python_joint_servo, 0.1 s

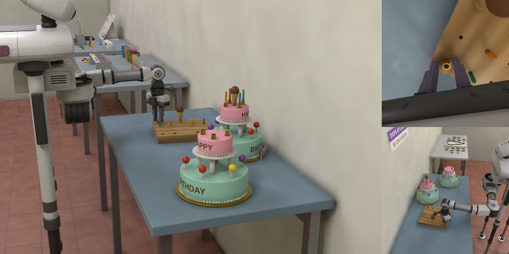R joints -91 94 87 96 86 93 140, 632 357 54, 0 0 -100, 56 -83 0, 27. Torso joints 552. Base. Camera 147 -1759 709, 28 91 -30, 96 -29 0
arm.servo_j([-1.581, 1.633, 1.514, 1.683, 1.504, 1.621, 2.445])
arm.gripper.move(0.027)
torso.move(0.552)
base.move(0.000, 0.000, 0.000)

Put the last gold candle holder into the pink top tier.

arm.servo_j([-1.582, 1.633, 1.515, 1.686, 1.504, 1.620, 2.442])
arm.gripper.move(0.008)
